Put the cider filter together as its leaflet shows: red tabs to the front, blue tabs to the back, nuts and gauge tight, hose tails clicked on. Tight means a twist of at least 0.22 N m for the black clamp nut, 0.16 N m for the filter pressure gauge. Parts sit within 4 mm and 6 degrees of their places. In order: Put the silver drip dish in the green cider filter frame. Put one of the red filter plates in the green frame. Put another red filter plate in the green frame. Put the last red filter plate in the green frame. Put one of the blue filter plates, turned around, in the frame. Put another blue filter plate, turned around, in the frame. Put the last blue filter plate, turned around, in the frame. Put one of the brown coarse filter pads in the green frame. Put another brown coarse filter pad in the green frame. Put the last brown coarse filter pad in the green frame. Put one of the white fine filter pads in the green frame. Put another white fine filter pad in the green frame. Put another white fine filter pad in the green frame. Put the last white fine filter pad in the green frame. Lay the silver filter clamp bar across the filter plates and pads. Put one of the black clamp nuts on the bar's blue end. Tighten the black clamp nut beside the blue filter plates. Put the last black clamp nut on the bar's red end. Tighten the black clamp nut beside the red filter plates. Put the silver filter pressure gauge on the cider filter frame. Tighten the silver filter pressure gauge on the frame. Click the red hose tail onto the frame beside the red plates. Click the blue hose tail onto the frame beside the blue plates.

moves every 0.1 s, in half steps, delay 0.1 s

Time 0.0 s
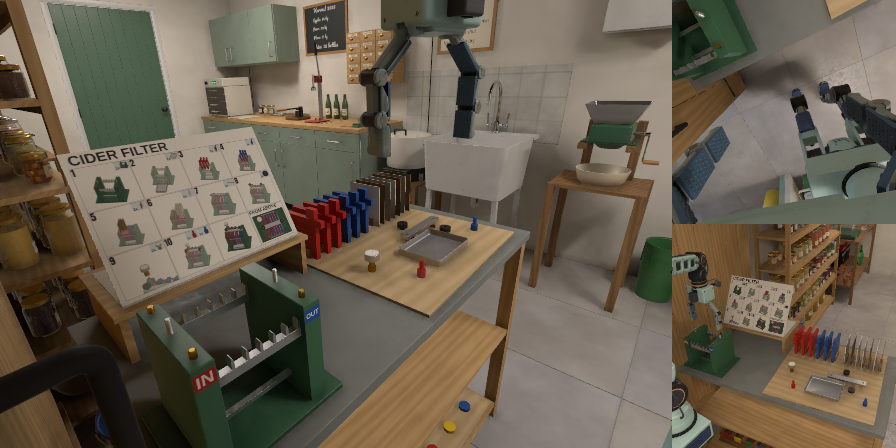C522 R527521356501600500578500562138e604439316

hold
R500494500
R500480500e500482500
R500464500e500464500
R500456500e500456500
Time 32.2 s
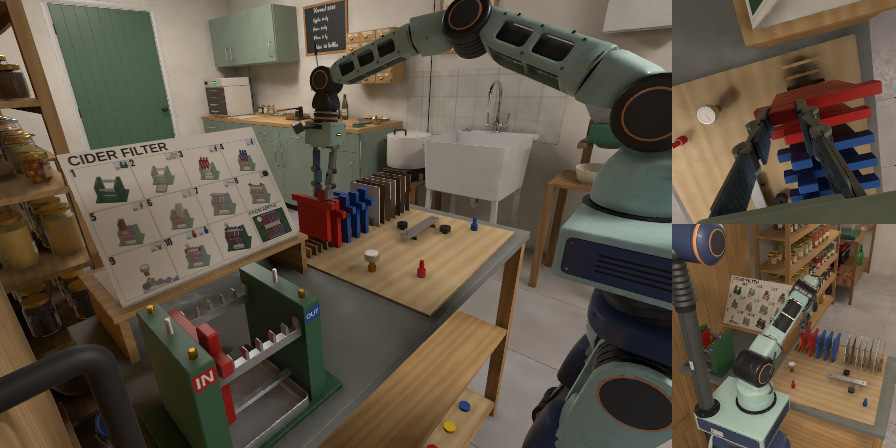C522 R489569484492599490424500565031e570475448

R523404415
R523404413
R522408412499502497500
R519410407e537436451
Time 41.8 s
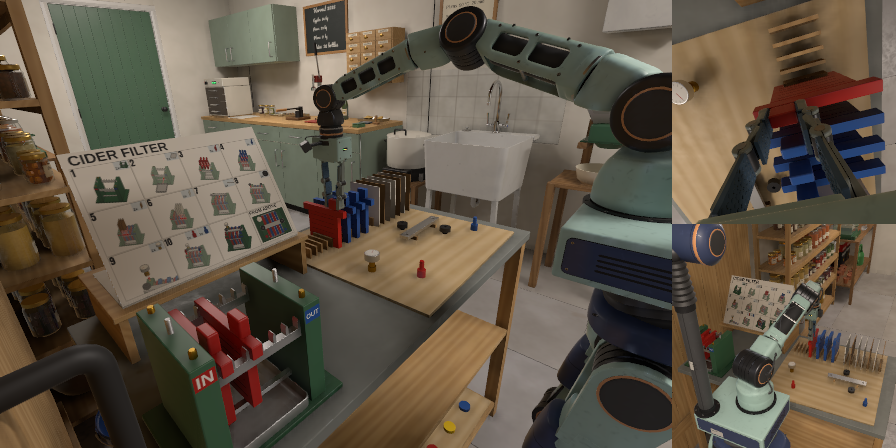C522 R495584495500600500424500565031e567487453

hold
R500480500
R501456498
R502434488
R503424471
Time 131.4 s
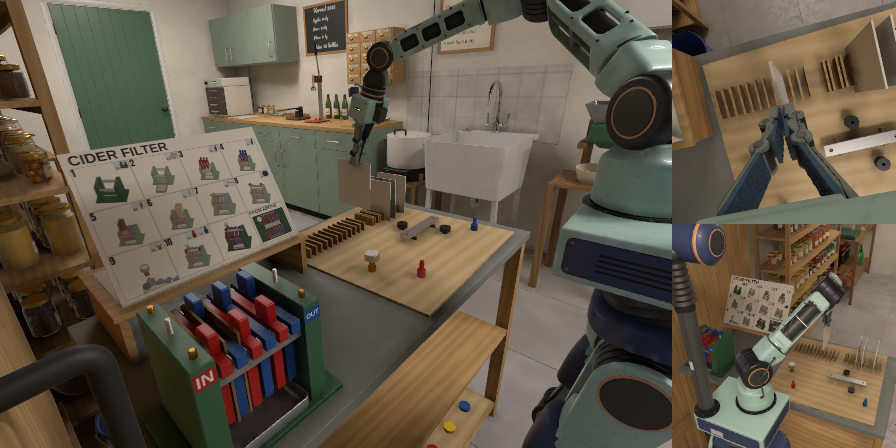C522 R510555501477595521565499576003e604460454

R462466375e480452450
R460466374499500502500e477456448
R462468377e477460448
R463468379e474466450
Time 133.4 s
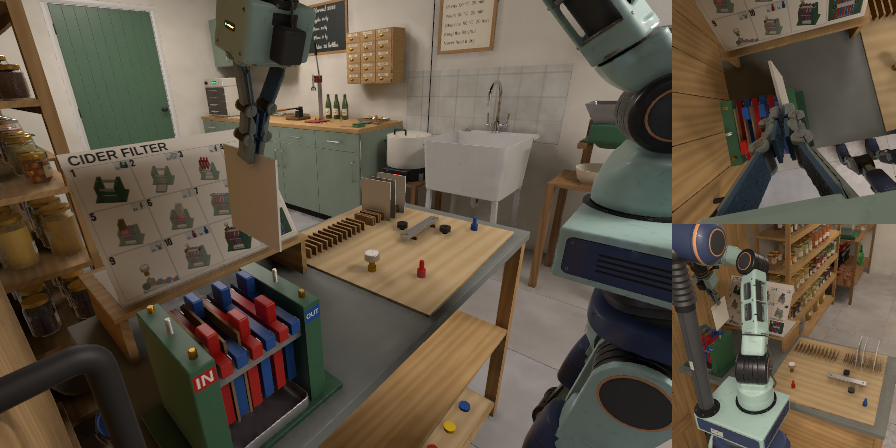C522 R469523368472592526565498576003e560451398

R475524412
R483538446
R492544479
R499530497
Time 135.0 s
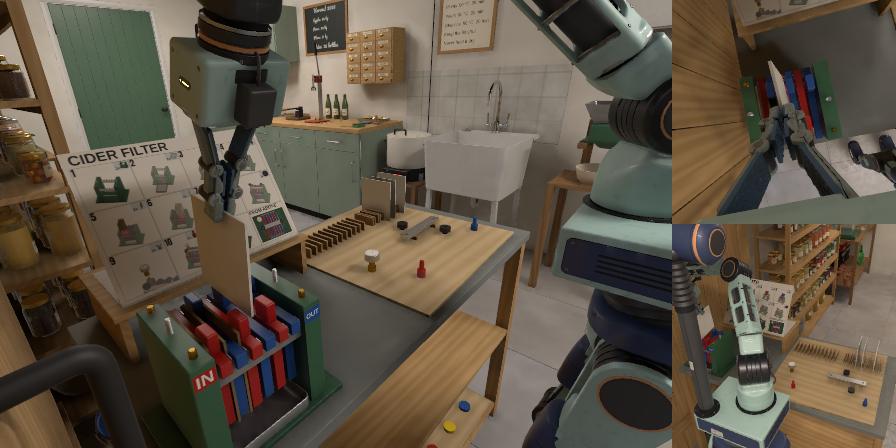C522 R465537353470591527565499576003e551459389

R499520497500510500500e487514494
R500520500500506500500e489512501
R502520501
R502520501
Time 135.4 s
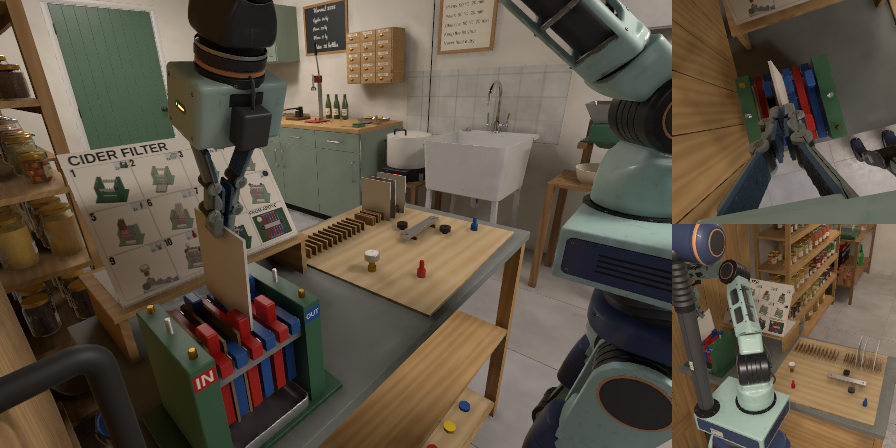C522 R464542352472591529569499572003e549461389

R503518499
R505518497
R505520497500498500500
R500520500498498499500
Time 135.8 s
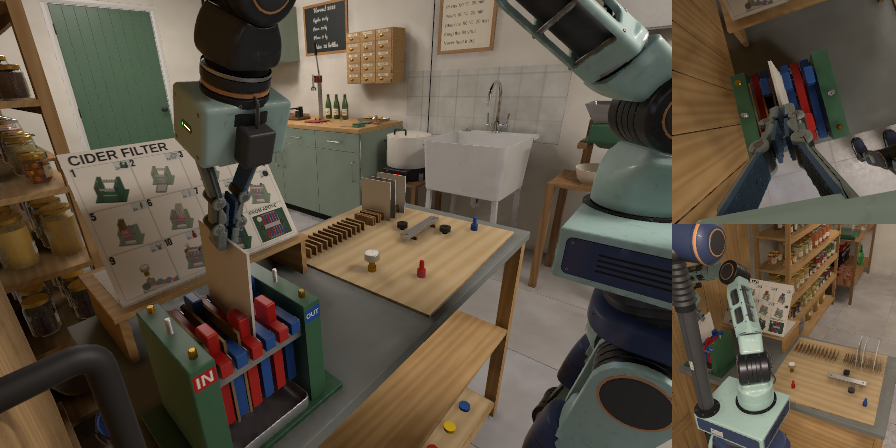C522 R465546352472591529569499572003e549462389

R493522508494500494500
R488522511490500491500
R491514508492500493500
hold
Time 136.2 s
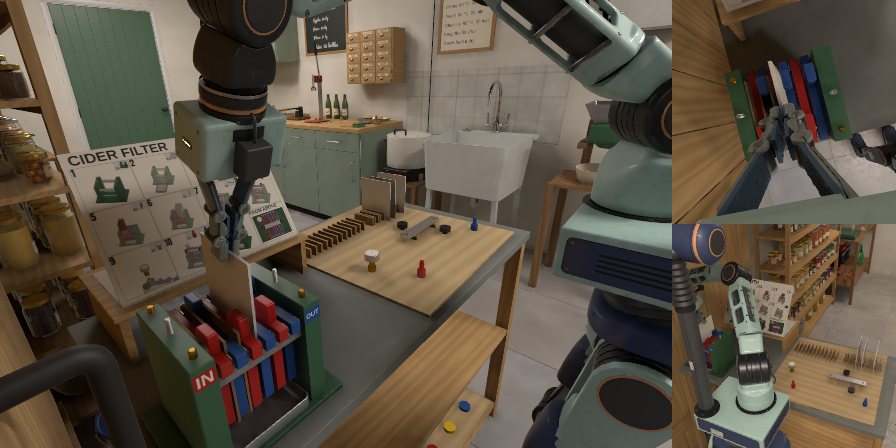C522 R463551354476594524569499572003e546465391

hold
hold
R494518505497500495500
R491538508496500492500
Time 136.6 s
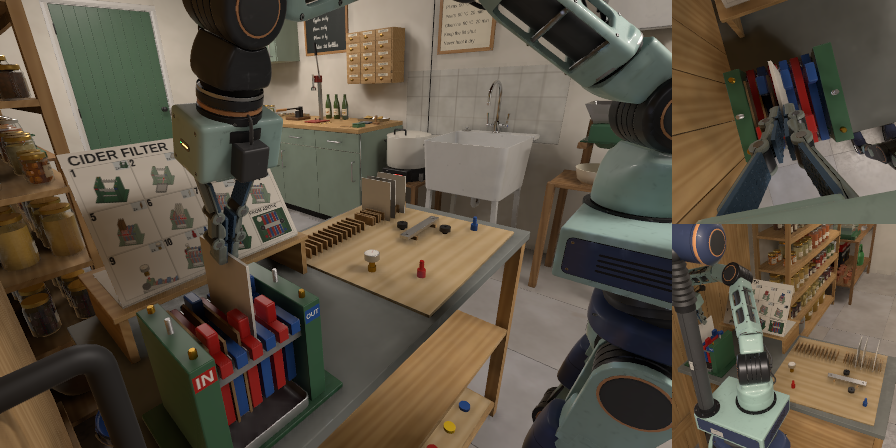C522 R463551354476594524569499572003e546466392

R491562508495500494500
R494572505e480534510
R499570504
R499562502498500499500
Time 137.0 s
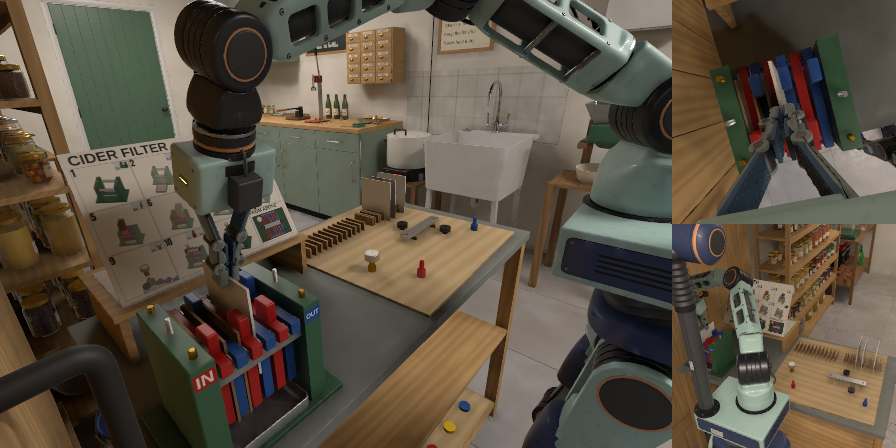C522 R462565355479595522569499572003e541473393

R500546500
R500532500
R500518500
hold
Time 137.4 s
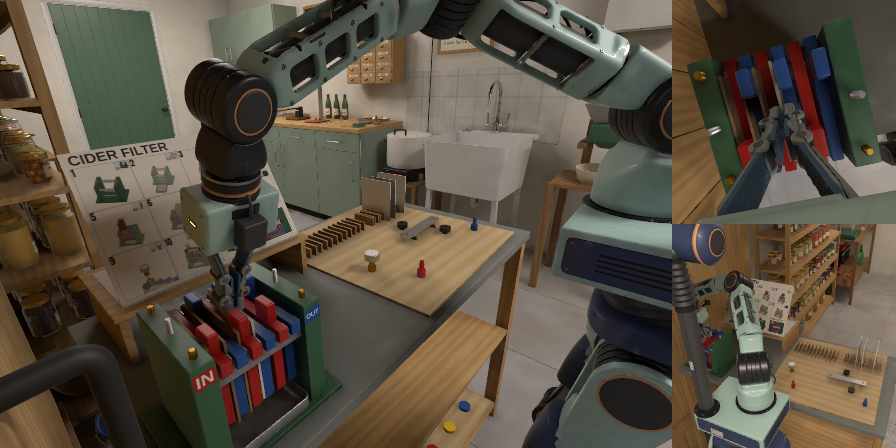C522 R462574355480596521569499572003e540476393

hold
hold
R500500500500500500510
R500500500502500501508
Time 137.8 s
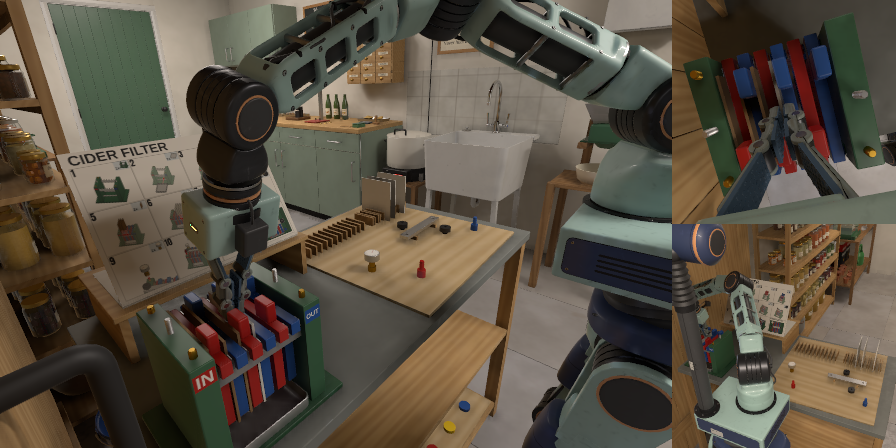C522 R462574355479596521569499572004e540476393

hold
R501500498500500500500
R500500500
hold
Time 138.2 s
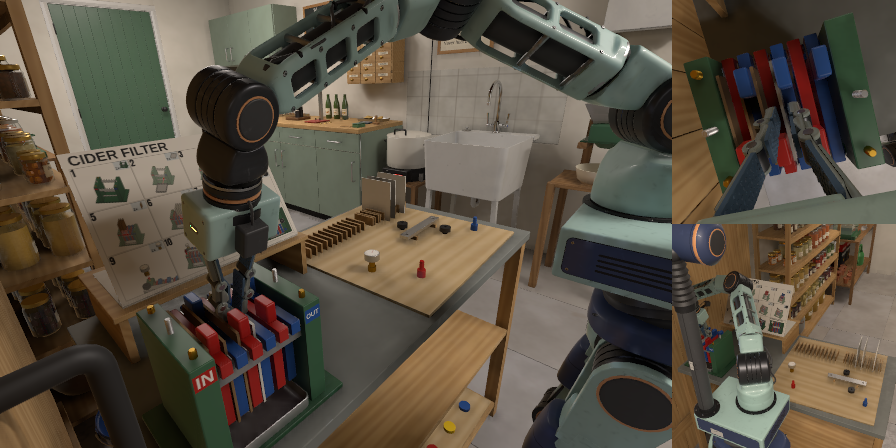C522 R462574355479596521569499572014e540476393

hold
R500478500
R501454503
R506438514
R512434535e526462531
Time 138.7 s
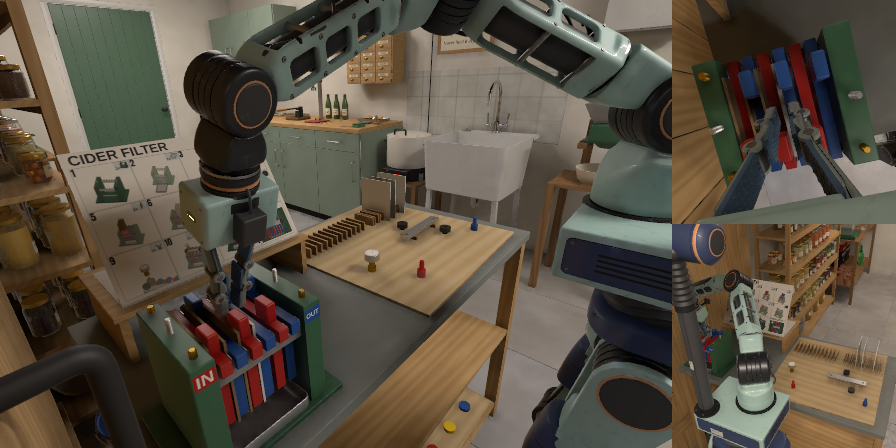C522 R462568356479595521569499572014e542472394

R525442573e540452559
R538458606502498501500e554444574
R543472623e564446577
R545480628e569452574
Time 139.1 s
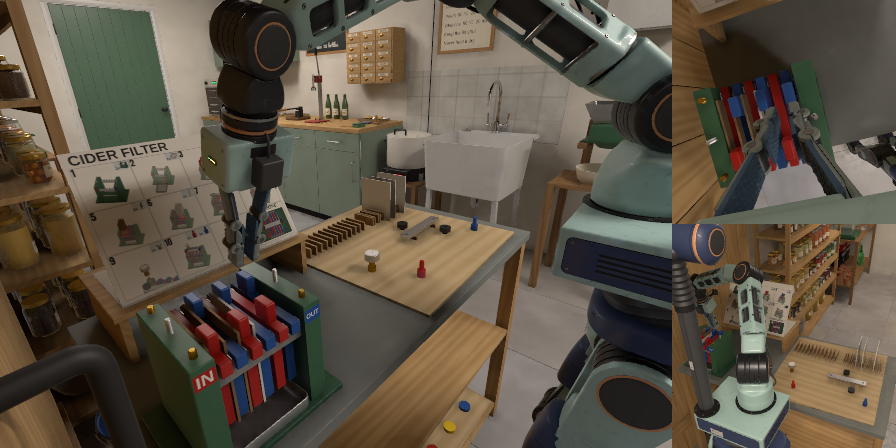C522 R468556373478595522568499573014e554460408

R545490628500500500500e569460568
R544494625502500501500e567466561
R545500628e566472557
R544502625502500501500e564478550
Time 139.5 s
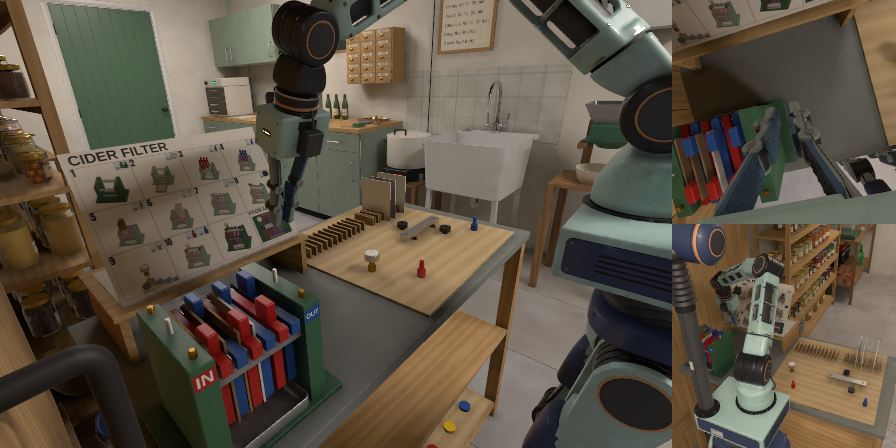C522 R478554401477595522568500573014e569452422

R544504625e563484547
R544502625502498501500e561488545
R545504628e560492542
R544504625e557496539
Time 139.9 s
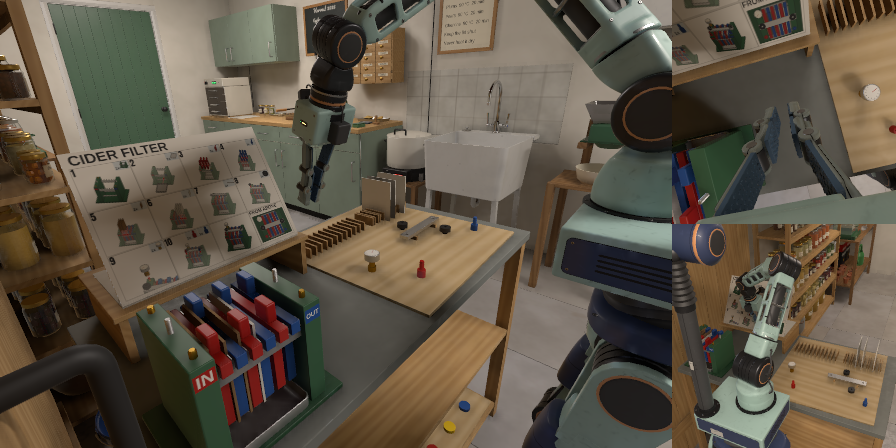C522 R488555429475594522567500574014e583449432

R543504627502500501500e555502538
R544504625e552506540
R545504630504500501500e552510542
R544502625e548514540
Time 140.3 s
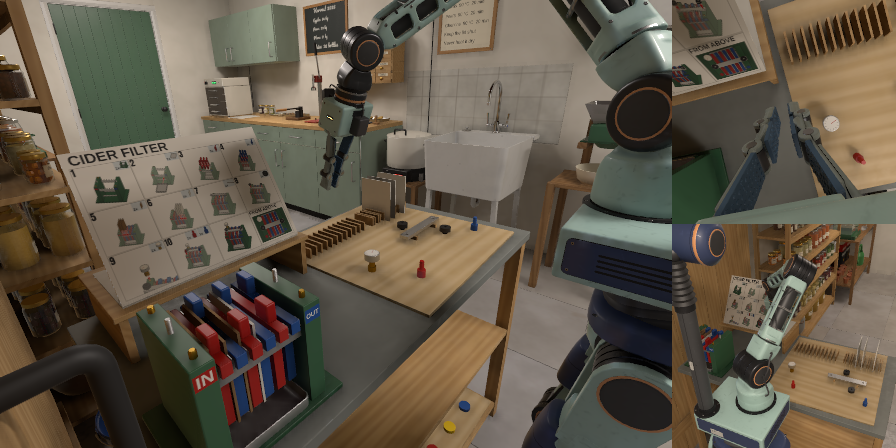C522 R498556457475594523567500574014e595450441

R544504625502500501500e548520540
R546504626502500501500e545526542
R547504630502500501500e545532544
R544504625e539534542
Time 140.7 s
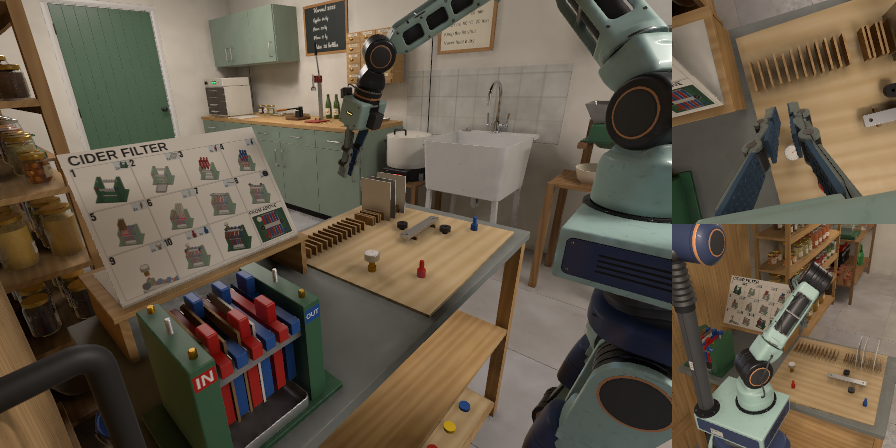C522 R508557484474594523566500575014e605456451

R545504628504500501500e537540541
R544506625
R543508621503498503500
R541512616
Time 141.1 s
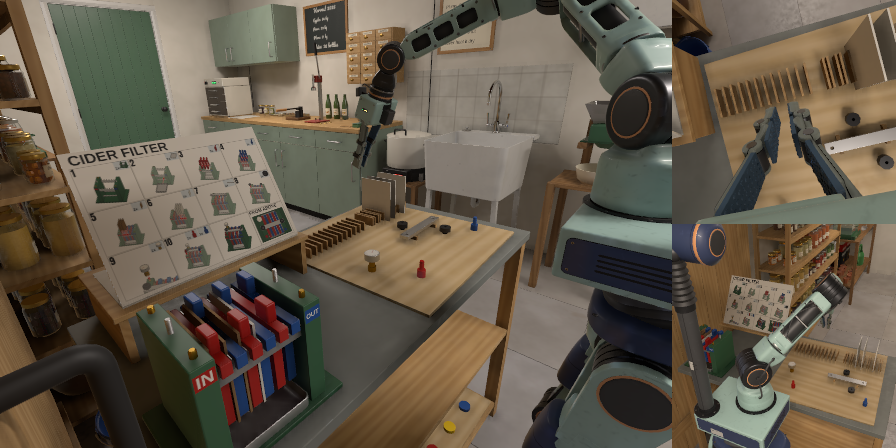C522 R517558512473593524566500575014e612466460

R541518614
R537522608e508560534
R536528604504500501500e504564535
R534536593e499562529
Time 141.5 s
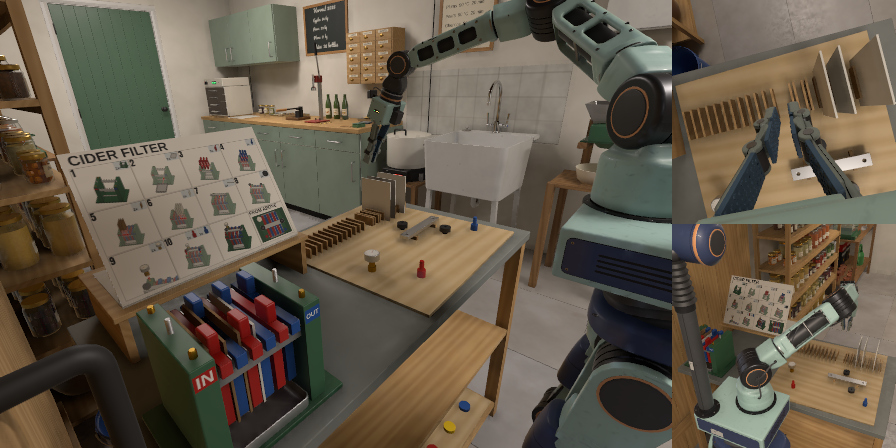C522 R526562536472593524565500576014e614480468

R526548571
R516558549
R507558525
R501556509
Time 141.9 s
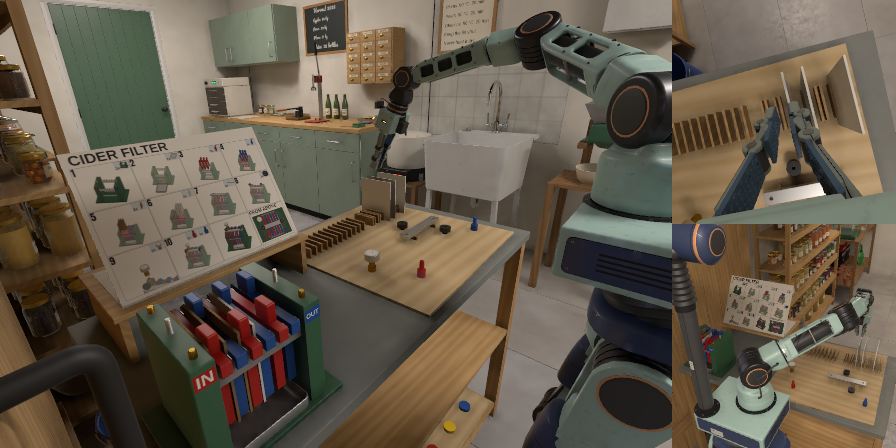C522 R531573550471593524565500576014e612491472

R498550499
R498544499
R500524500
R500506500
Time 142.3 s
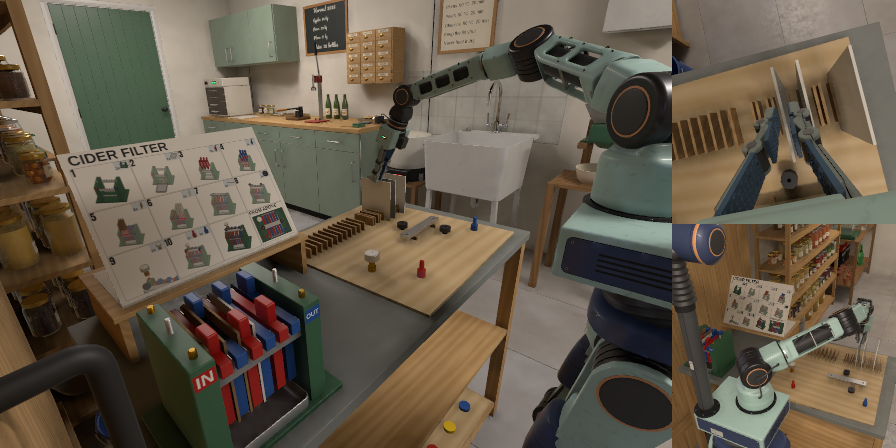C522 R531583551471592525565500576014e612495473

hold
hold
R500500500500500500486
hold
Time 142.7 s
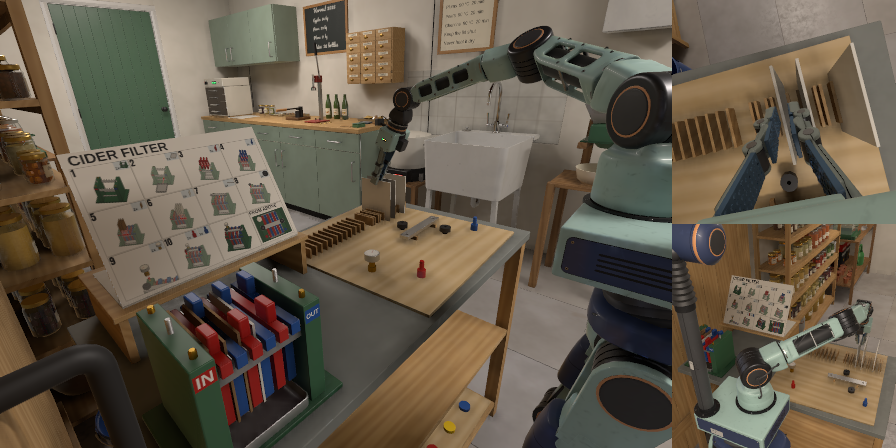C522 R531583550471592525565499576014e612495473

hold
hold
hold
hold
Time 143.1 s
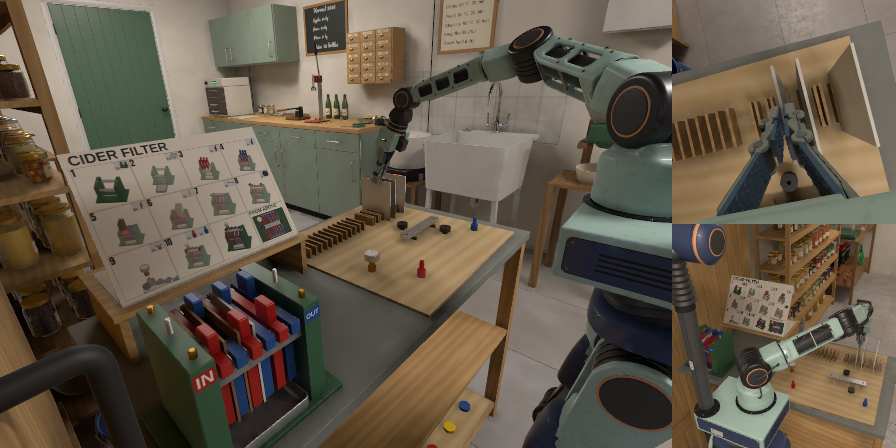C522 R531583550471592525565499576003e612495473

hold
hold
R500478500
R501456498e508484496
R497436489
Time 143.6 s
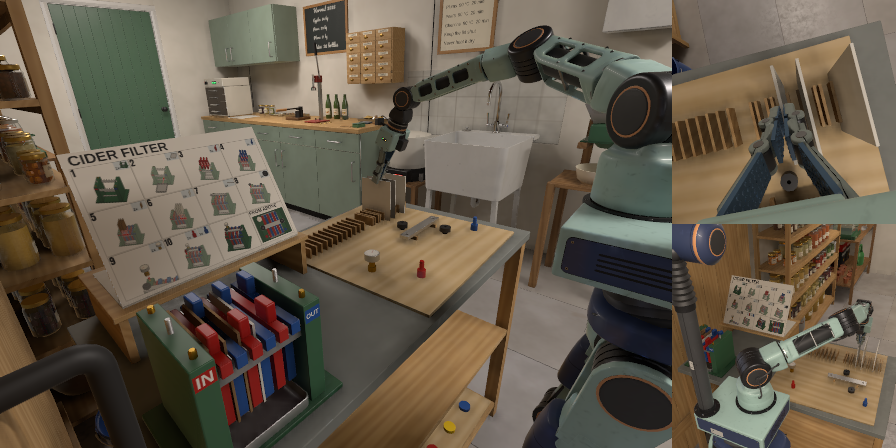C522 R531580550471592525565499576003e612493473

R490428472
R476428436501500503500
R468436404501502503500
R463446385e509416459
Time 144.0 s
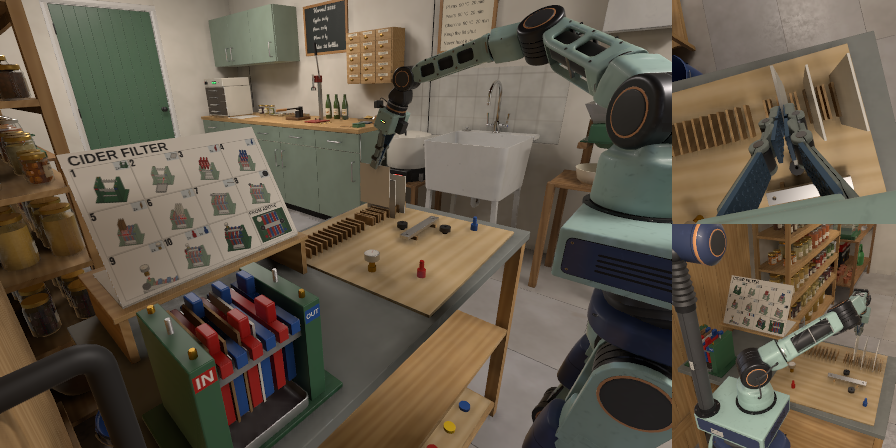C522 R528566541470592527566499576003e615477467

R462454383500502500500e501426458
R460462382499502502500
R459464378
R459466378
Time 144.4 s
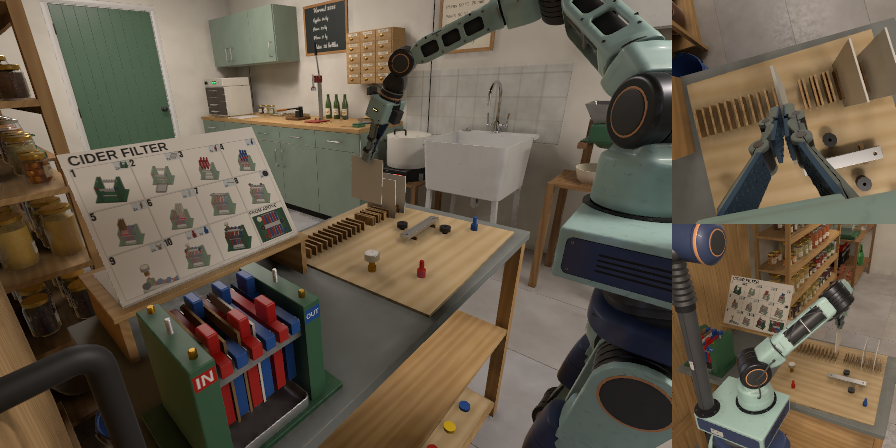C522 R520556515470591529567499574003e614461456

R460468380499502502500e479444447
R459470378e478450445
R459470378e474454443
R458468375500502500500e470456442
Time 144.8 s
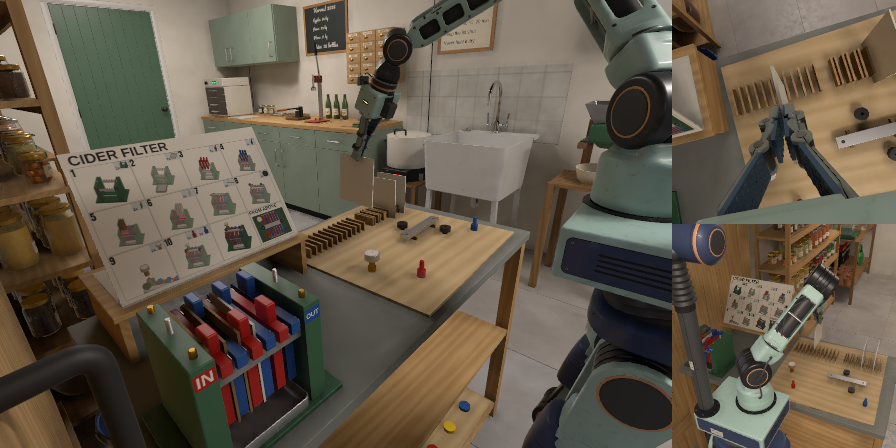C522 R511549489469590530568499573003e609449443

R459468378
R460468376499502502500
R459468378
R460470380501500503500e471480451
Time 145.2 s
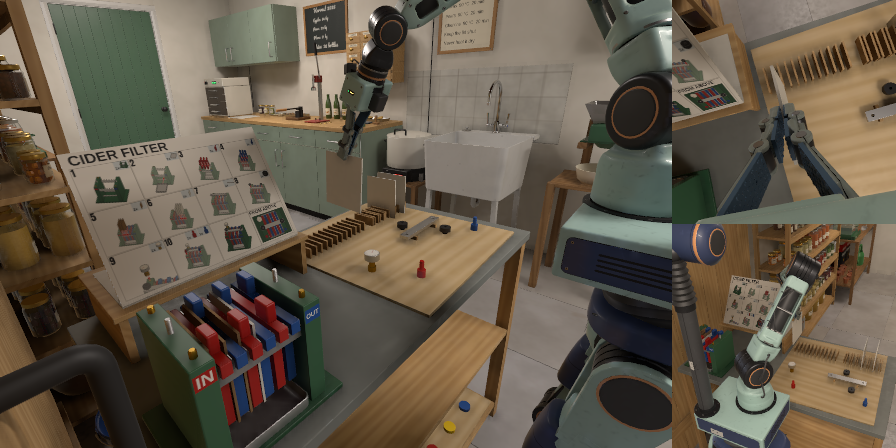C522 R502542462469590531569499572003e602440430

R460470380501502503500e470486455
R460470376e466488456
R461470378500502500500e464492461
R461470378e459498464
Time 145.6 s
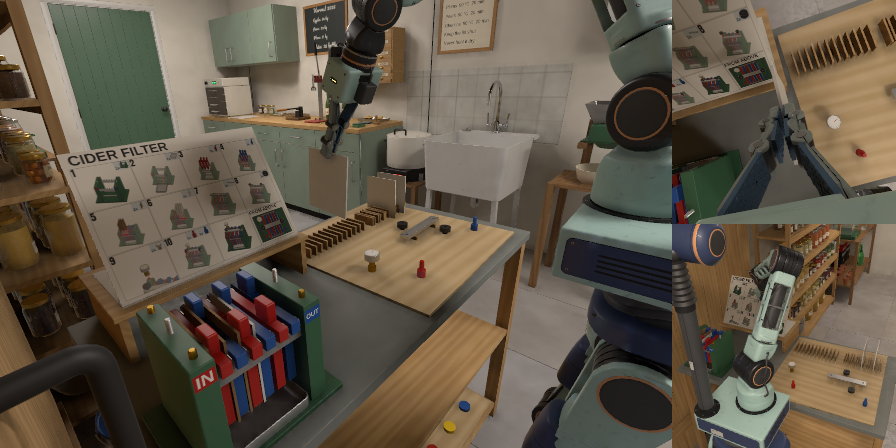C522 R494535435468589532570499571003e595438420

R458468380501500503500e456502467
R459468378501502503500e451506468
R460472380e447510468
R460474380499502502500e441516467
